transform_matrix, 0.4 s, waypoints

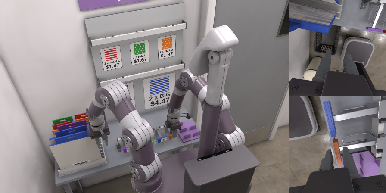R 422 -89 110, 3 -1 -100, 100 1 3, 24. L 361 335 257, 2 0 -100, 0 -100 0, 30. Base. Camera -511 324 1184, 77 -21 -61, -30 -95 -6
right matrix: -0.006 0.999 0.031 0.422 1.000 0.006 -0.009 -0.089 -0.009 0.031 -0.999 0.110; gripper: 0.024
left matrix: 1.000 -0.001 0.018 0.361 -0.001 -1.000 0.004 0.335 0.018 -0.004 -1.000 0.257; gripper: 0.030
base: 0.000 0.000 0.000

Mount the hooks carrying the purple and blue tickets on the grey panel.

right matrix: 0.315 0.948 0.055 0.435 0.949 -0.316 0.011 -0.074 0.028 0.048 -0.998 0.147; gripper: 0.029
left matrix: 0.991 0.001 0.134 0.460 0.000 -1.000 0.004 0.225 0.134 -0.004 -0.991 0.196
